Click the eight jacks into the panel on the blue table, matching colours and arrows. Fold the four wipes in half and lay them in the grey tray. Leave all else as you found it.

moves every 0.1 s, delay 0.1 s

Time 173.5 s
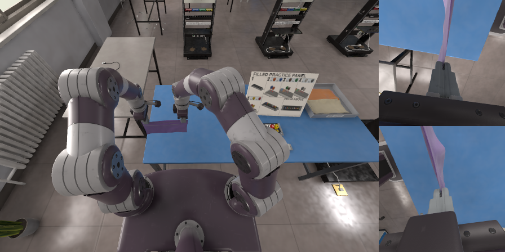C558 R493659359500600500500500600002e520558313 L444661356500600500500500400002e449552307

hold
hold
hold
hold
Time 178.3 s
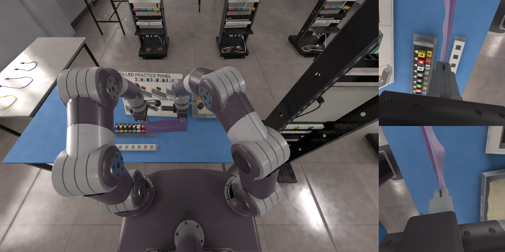C558 R492659359500600499500501600002e521558313 L443660356500600500500500400002e450553307

B500469500
B500474500
B500479500
B500485500
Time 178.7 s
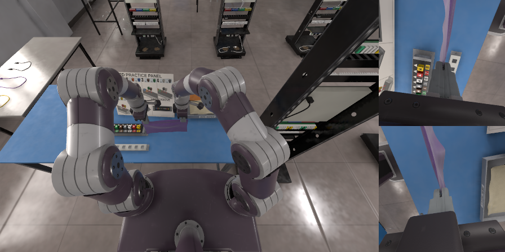C558 R492659359500600499500501600002e520558313 L443660356500600500500500400002e449553307

B500490500
B500495500
hold
hold
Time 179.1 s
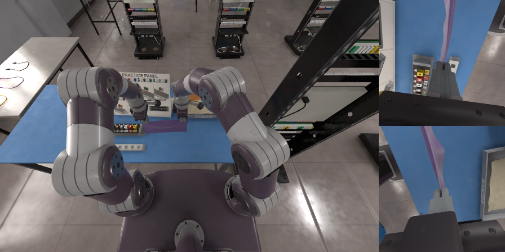C558 R492659359500600499500501600002e519558313 L443660356500600500500500400002e448553307

hold
hold
hold
hold
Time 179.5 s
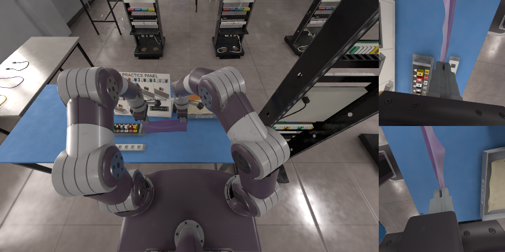C558 R493659359500600499500501600002e520558313 L443661356500600500500500400002e449553307

R505499501503500500500 L505499501503500500500
R510499503505500500500 L510499504506500500500
R514499505506500500500 L514499505507500500500
R516500506507500500500 L516499506506500500500
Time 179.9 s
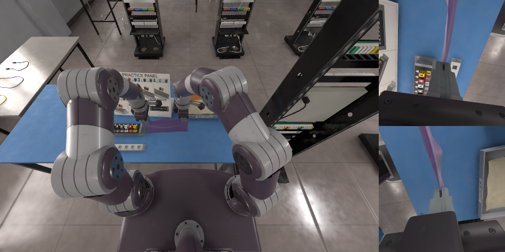C559 R495659360500600504500496600002e522557311 L446661357500600505500505400002e451552305

R518500508507500500500 L518499508506500500500
R520499509507500500500 L520499510507500500500
R523500510507500499500 L523499511507500500500
R524499511507500500500 L525499511507500500500
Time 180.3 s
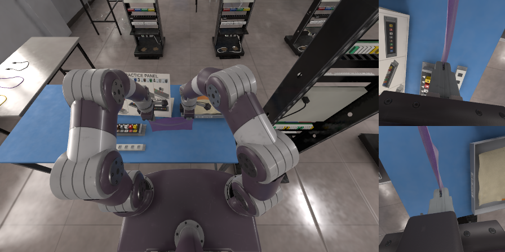C559 R503659364500599514500486599002e526555310 L454661361499599515500515401002e454552305

R527500511506500500500 L526500512507500499500
R528499513507500500500 L528500513507500499500
R530500514507500499500 L530499514507500500500
R531500514507500499500 L532499516507500500500
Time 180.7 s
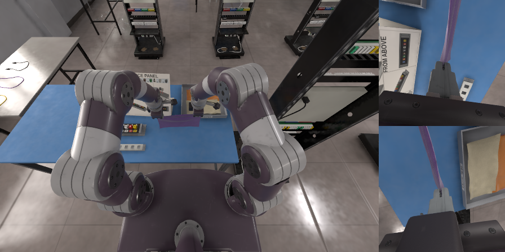C558 R513659369499597522500478597002e530554311 L464661366500597523500523403002e458553306

R532500514507500500500 L533500516507501499500
R534500515507500500500 L534500516507501499500
R535500516507500500500 L535499517507500500500
R535500517507500499500 L535499518507500500500
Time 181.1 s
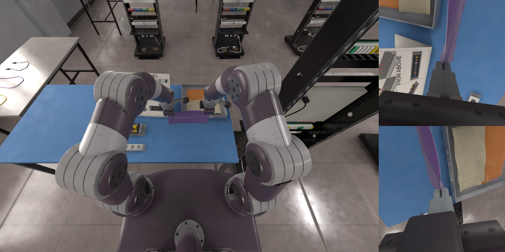C558 R529660377500594533500467594002e539554312 L480661374500594533500533406002e467558308

R535500519506501499500 L534499520507500500500
R533500522506501500500 L533500522507500499500
R530500526507500500500 L530500526507500499500
R527501530507500500500 L526500530507500500500
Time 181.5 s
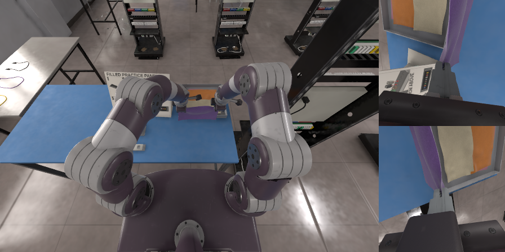C558 R544660386500591541500459591002e546557317 L495662384500591542500542409002e474564311

R521501533507500500500 L519501534507500500500
R515501535507500499500 L513501536508500500500
R507501537508500499500 L506501537508500500500
R502501537508500500500 L502500537507500500500
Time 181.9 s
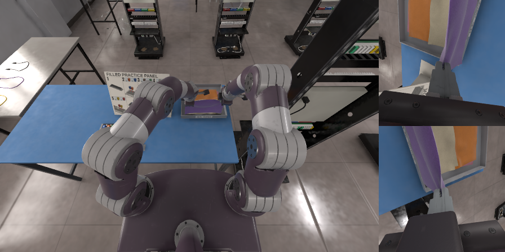C559 R552662401500587550500450587002e550563324 L503663398500586551500551414002e478574318

R499502536507500500500 L499501536507500500500
R498502535507500500500 L498502535508500500500
R498503533508500500500 L497503534508500500500
R498504530508500500500 L497504532507500500500
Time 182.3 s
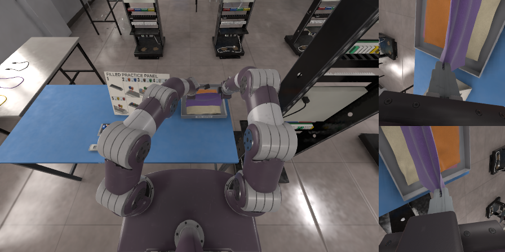C559 R553663416500581558500442581002e550573330 L504664414500581559500559419002e479583325

R497505528507500500500 L497505529507500500500
R497506526507500500500 L497505526508500500500
R497506523508500500500 L497505523508500500500
R497506520508500500500 L497506521507500500500
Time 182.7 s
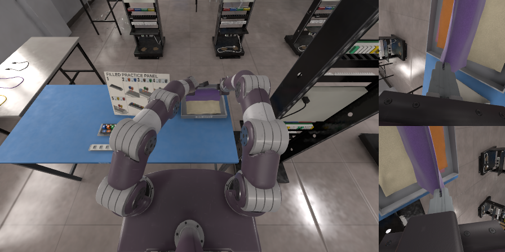C559 R553666427501576565500435576002e550580334 L504667425500576565500565424002e480591329

R497506518507500500500 L498505519507500500500
R498505516507500500500 L498505516507500500500
R498504513507500501500 L497504514508500500500
R497503510507499501500 L497502510507500501500
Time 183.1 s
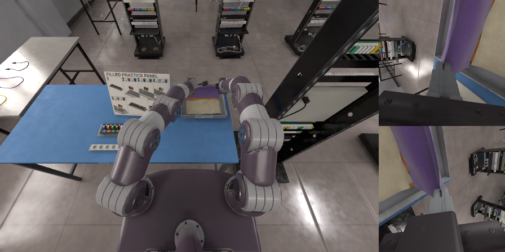C559 R553669436501568573500427568002e550594335 L504670434500568573500573432002e479604332

R498500505 L498501505504500501500
R499498501502500500500 L499499501502500500500
hold
R498499498
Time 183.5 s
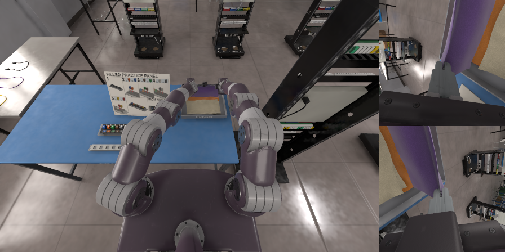C559 R553670439500565576500424565002e550598334 L504671437500564576500576436002e479608332

hold
hold
L498499498
R499499498
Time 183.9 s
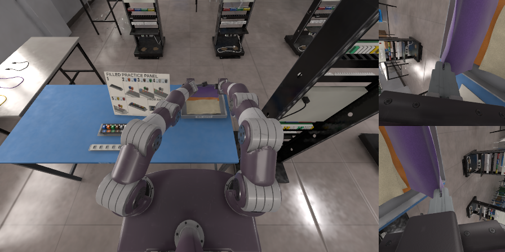C559 R552670439500565576500424565002e550598334 L503671437500564576500576436002e479608332

L498498498
R499498498
hold
hold
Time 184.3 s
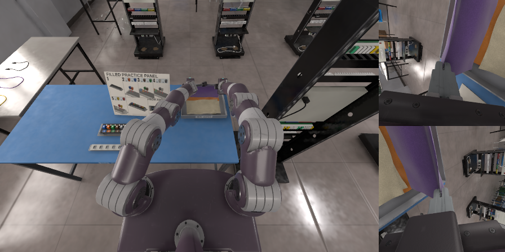C559 R552670439500565576500424565002e550598334 L503671437500564576500576436002e479607332

hold
hold
R500502498499500500500 L499503498499500500500
R500506497498500500500 L499507497498500500500
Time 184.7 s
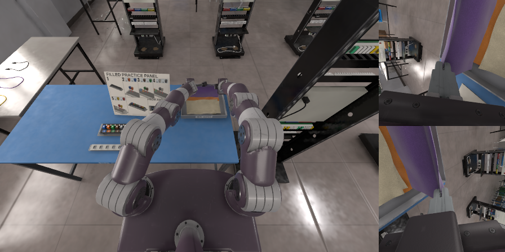C559 R552670439500565576500424565002e550598334 L503671437500565576500576435002e479608332

R500509497498500500500 L499509497498500500500
R499510497498500500500 L499509497498500500500
R499510497498500500500 L499510496497500500500
R500512494497500500500 L499511495497500500500
